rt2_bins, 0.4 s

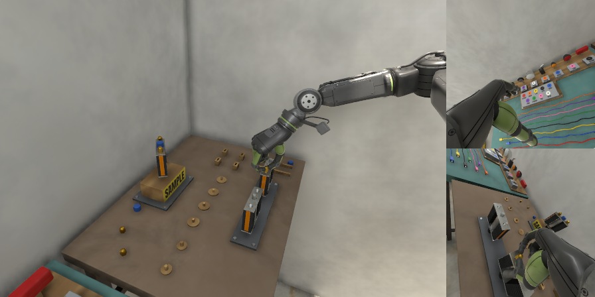R 355 -473 113, 2 -1 -100, 88 47 1, 3, tips 18 33 108, 22 56 109, 6 45 62, -10 43 56, -22 41 51. L 512 319 382, 0 0 -100, -100 0 0, 96, tips 15 12 123, 21 -106 124, 4 -106 125, -13 -107 122, -28 -104 102. Base. Camera 401 137 547, 11 -85 -52, -99 -14 3

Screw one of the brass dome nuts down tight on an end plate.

0 127 127 128 128 128 83 255 128 128 128 128 128 128 128 128 128 128 128 128 128 128 128 128 128 128 128 128 128 0 128 128 128 128 128 128 128 128 128 128 128 128 128 128 128 128 128 128
